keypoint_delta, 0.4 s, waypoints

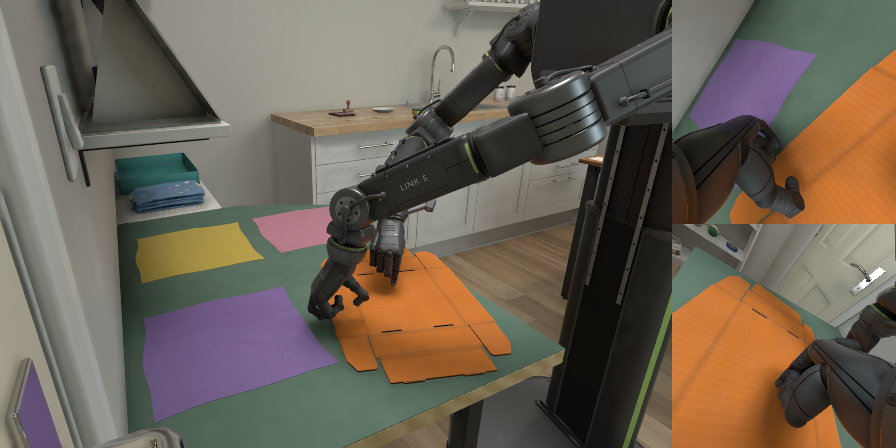R 109 412 742, -1 100 -3, -19 -3 -98, 0, tips 17 37 68, 13 46 106, 5 36 63, -8 33 55, -19 33 50. L 9 417 630, 39 92 5, 91 -40 11, 27, tips 13 -12 90, 13 -66 91, 5 -37 62, -8 -33 56, -18 -33 50. Base. Camera 435, 0 37 93, 100 1 0

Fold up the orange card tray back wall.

R544503471486499464478493467t500500500i501495499m500500500r500500500l500500500 L497505497494502504502499502t500500500i500500500m500500500r500500499l500500500 B500500500
